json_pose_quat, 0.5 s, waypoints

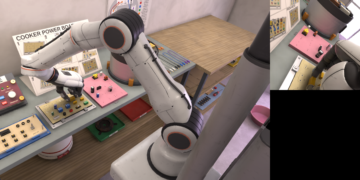R 605 81 30, 0 -8 -100, -5 -100 8, 8, tips 21 48 176, 22 89 177, 10 64 89, -14 61 80, -31 60 72. Base. Camera -111 488 780, 49 -60 -64, -69 -71 15
{"arm": {"position": [0.605, 0.081, 0.030], "rotation": [0.039, 0.999, -0.023, -0.001], "gripper": 0.008, "thumb": [0.021, 0.048, 0.176], "index": [0.022, 0.089, 0.177], "middle": [0.010, 0.064, 0.089], "ring": [-0.014, 0.061, 0.080], "little": [-0.031, 0.060, 0.072]}, "base": [0.000, 0.000, 0.000]}

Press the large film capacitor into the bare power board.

{"arm": {"position": [0.605, 0.081, 0.031], "rotation": [0.039, 0.999, -0.023, -0.003], "gripper": 0.000, "thumb": [0.024, 0.061, 0.172], "index": [0.024, 0.073, 0.173], "middle": [0.009, 0.063, 0.089], "ring": [-0.014, 0.061, 0.079]}}
